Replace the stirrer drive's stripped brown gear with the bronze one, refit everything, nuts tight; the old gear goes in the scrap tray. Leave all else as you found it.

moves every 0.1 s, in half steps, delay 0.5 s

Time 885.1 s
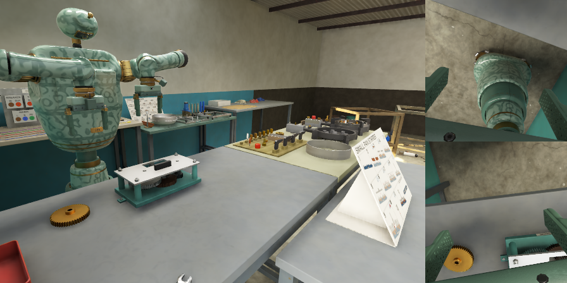C515 R384549465500600501561500579110e327489420 L427540518500600500438500421110e454474585

B505501499
B508501499
B510501498
B513502498
B515502497
B517502497
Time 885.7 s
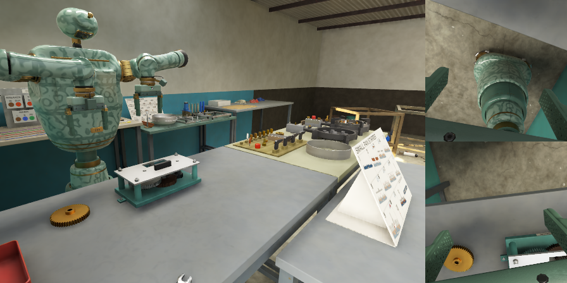C515 R385549464500600500561500579110e328489420 L427540517500600500438500421110e455474584

B520502497
B522503497
B524503497
B525504496
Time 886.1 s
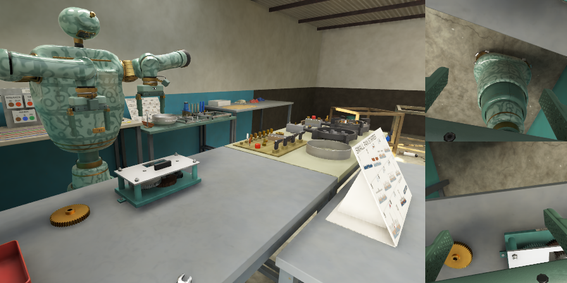C515 R390549461500600500562500579110e331489417 L432540514500600500438500422110e460474581

B526504496
B527504496
B528503496
B529503495
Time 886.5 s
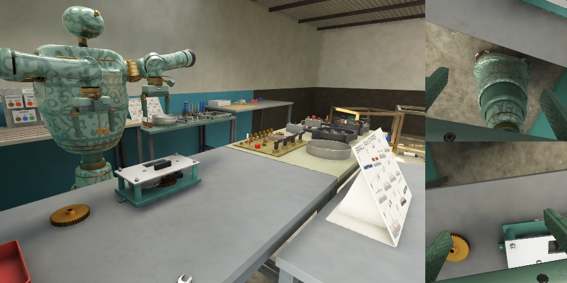C515 R396549456500600501562500578110e338489413 L439541509500600500437500422110e467474575

B529504495
B529504495
B529504496
B529503496
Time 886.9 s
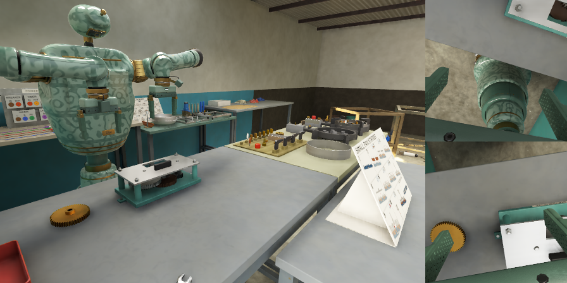C515 R405549450500600500563500577110e346489407 L448540502500600500436500423110e478474567

B528503495
B527503495
B526504496
B525504497
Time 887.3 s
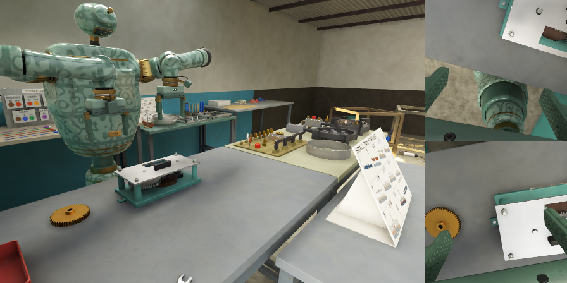C515 R415549441500600501564500577110e354489400 L459541493500600500435500424110e488474559

B523503497
B520502497
B519502497
B516502497
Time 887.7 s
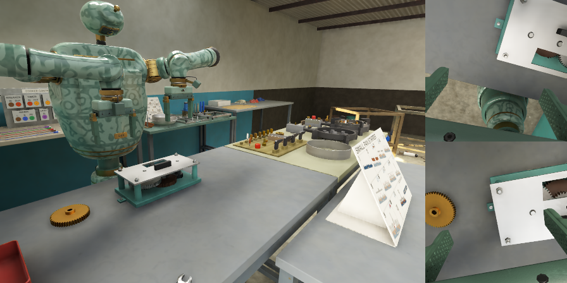C515 R422549435500600501565500576110e362489394 L467541486500600500434500425110e498474551

B514502497
B512502498
B510502499
B507501499
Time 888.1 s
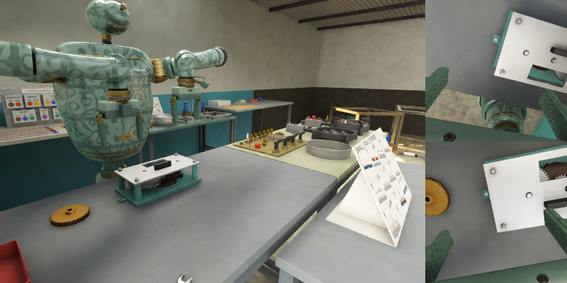C515 R429549429500600501566500575110e369489389 L475540479500600500433500426110e506474545

hold
hold
hold
hold
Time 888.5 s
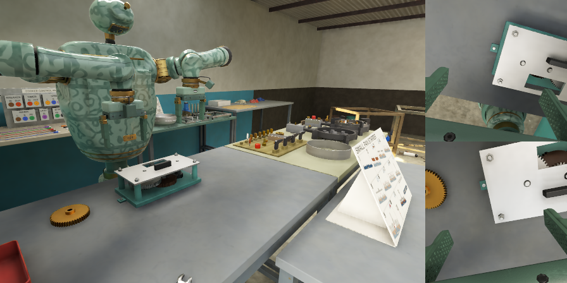C515 R433549426500600501566500575110e372489386 L479541476499600500433500426110e511474541

hold
R501502498500520500460 L497502501500520500460
R501504498498544499460 L492504503501544498460
R503506499498574499460 L488508506501574498460
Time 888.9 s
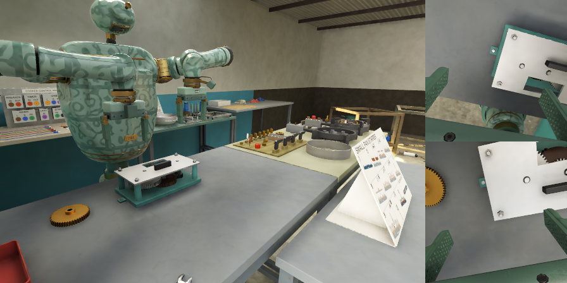C515 R433549426500600501567500575110e373489386 L479540476500600500433500426110e511474540

R505508498500594500460 L486512507500596500460
R506510496500606500469 L485514508500606500460
R504510495500608500500 L483514507500608500500
R504510495498610499500 L483514507500610500500
